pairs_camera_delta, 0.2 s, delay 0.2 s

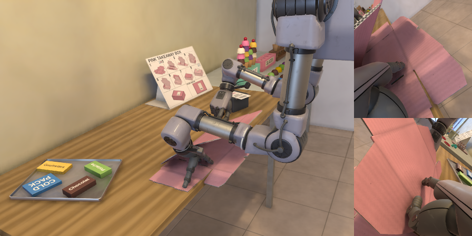R 203 20 1395, 8 92 39, -58 36 -73, 0, tips 33 79 91, 30 143 97, 5 40 63, -11 37 59, -27 36 54. L 65 205 1120, 1 95 30, -52 26 -81, 96, tips 16 29 115, 30 -142 99, 5 -155 100, -20 -143 99, -44 -120 88. Base. Camera 1387, -6 -93 -37

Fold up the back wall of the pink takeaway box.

R: position x=+2 y=+2 z=+1 rotation rx=+1.0 ry=-0.5 rz=-0.8 thumb thumb_x=+0 thumb_y=-1 thumb_z=+2 index index_x=-2 index_y=-13 index_z=+13 middle middle_x=+0 middle_y=+0 middle_z=+0 ring ring_x=+0 ring_y=+0 ring_z=+0 little little_x=-1 little_y=+0 little_z=+0 | L: position x=-3 y=+7 z=+0 rotation rx=-1.3 ry=-0.8 rz=+0.1 thumb thumb_x=-3 thumb_y=-4 thumb_z=+2 index index_x=+0 index_y=-1 index_z=-2 middle middle_x=+0 middle_y=+13 middle_z=+13 ring ring_x=+0 ring_y=+0 ring_z=+0 little little_x=+0 little_y=+0 little_z=+0 | base forward=+0 left=+0 turn_left=+0.0
